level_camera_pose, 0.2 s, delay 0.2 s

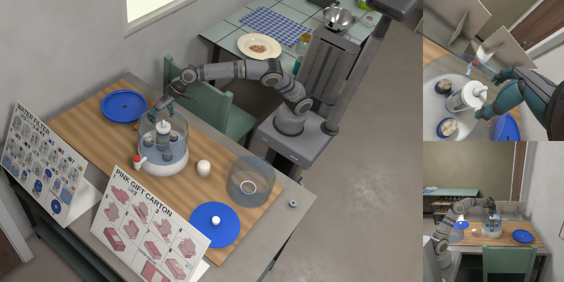R -75 1088 1051, -4 100 1, -87 -3 -50, 68, tips 13 -2 104, 20 78 105, 6 78 105. Base. Camera 1317, 9 75 66, 99 -11 0
R481772513496600501413497450068t500500500i500500500m500500500 B500500500

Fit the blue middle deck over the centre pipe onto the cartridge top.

R472774538480598495407480468068i500501500m500501500
